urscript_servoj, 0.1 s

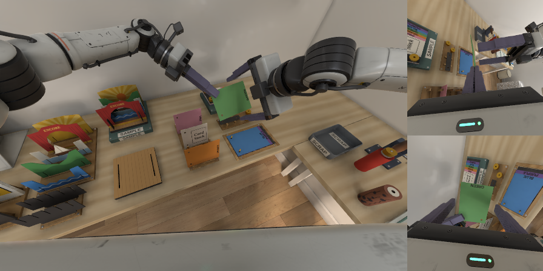R joints 99 55 -98 125 -119 58 -36, 519 -131 189, 60 30 -74, -66 -34 -67, 122. L joints 94 14 -106 49 -19 74 -28, 538 -55 196, -29 -78 -55, -60 -30 74, 1. Torso joints 345. Base. Head -2 54. Camera 143 -3 505, 59 -2 -81, -4 -100 0
servoj([1.7331, 0.9556, -1.7117, 2.1843, -2.0698, 1.0128, -0.6333]) # right
rq_move(13) # right
servoj([1.6322, 0.2414, -1.8532, 0.8583, -0.3395, 1.2855, -0.4833]) # left
rq_move(253) # left
set_torso([0.345])
set_base([0.000, 0.000, 0.0000])
set_head([-0.0419, 0.9391])

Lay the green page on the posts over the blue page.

servoj([1.7180, 0.9381, -1.7157, 2.1631, -2.0854, 1.0031, -0.6305]) # right
servoj([1.6320, 0.2413, -1.8532, 0.8569, -0.3392, 1.2864, -0.4841]) # left
rq_move(255) # left
